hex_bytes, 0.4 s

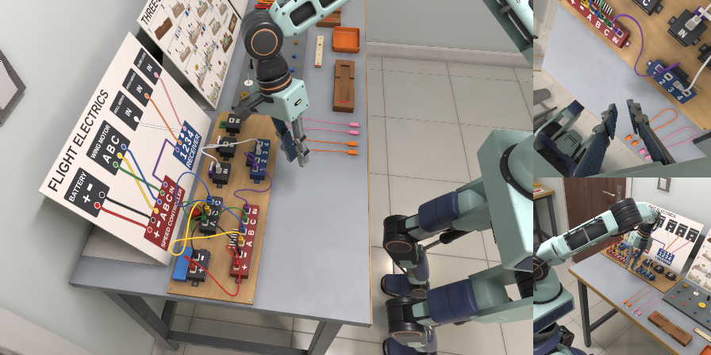R 61 660 522, 26 95 -18, -70 32 65, 24. Base. Camera 764, -1 82 57, 100 1 0

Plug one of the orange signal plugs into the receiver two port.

60F7D48718B45E2AE7D35800800800
